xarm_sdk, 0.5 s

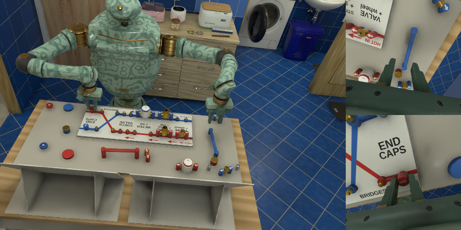R 380 -125 52, -1 0 -100, -4 -100 0, 24. L 511 477 173, -1 1 -100, -12 99 1, 34. Base. Camera 1434 226 1045, -73 5 -68, -4 99 11
right.set_servo_cartesian([379.9, -125.1, 52.1, -179.8, 0.7, -2.2])
right.set_gripper_position(184)
left.set_servo_cartesian([511.0, 477.5, 173.2, 179.5, -0.4, -173.0])
left.set_gripper_position(265)
base.move(0.0, 0.0, 0.0)

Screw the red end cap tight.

right.set_servo_cartesian([383.7, -124.9, 51.5, -180.2, 0.3, -64.2])
right.set_gripper_position(90)
left.set_servo_cartesian([511.6, 477.5, 172.7, 179.5, -0.4, -173.0])
